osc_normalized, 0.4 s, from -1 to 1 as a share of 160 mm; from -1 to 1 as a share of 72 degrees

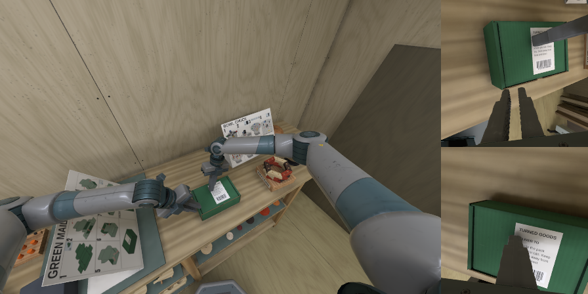R 571 -2 92, -20 20 -96, 35 -90 -26, 0. L 446 67 150, 20 -46 -87, 34 -80 50, 14. Base. Camera 139 -8 773, 74 -8 -67, -10 -99 0

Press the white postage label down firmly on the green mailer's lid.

[-0.191, -0.064, -0.075, -0.067, -0.068, 0.009, 1.00, -0.003, 0.003, 0.001, 0.000, 0.000, 0.000, 0.78, 0.000, 0.000, 0.000]
